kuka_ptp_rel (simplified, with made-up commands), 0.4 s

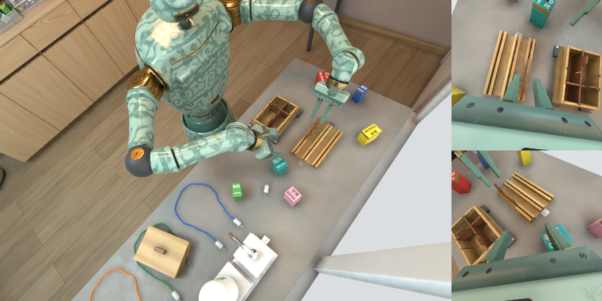R joints 114 44 -105 109 -107 43 5, 583 -76 96, 37 57 -73, 81 -58 -4, 73. L joints 105 33 -91 73 -86 81 -79, 630 109 92, 0 -55 -83, -100 0 0, 28. Torso joints 196. Base. Camera 792 -409 870, -40 23 -89, 74 65 -17

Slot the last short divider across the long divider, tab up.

R: PTP_REL {A1 -5.88, A2 2.36, A3 6.45, A4 -13.78, A5 24.59, A6 6.96, A7 -44.92}
L: PTP_REL {A1 0.02, A2 0.06, A3 0.01, A4 0.14, A5 -0.02, A6 -0.03, A7 0.09}
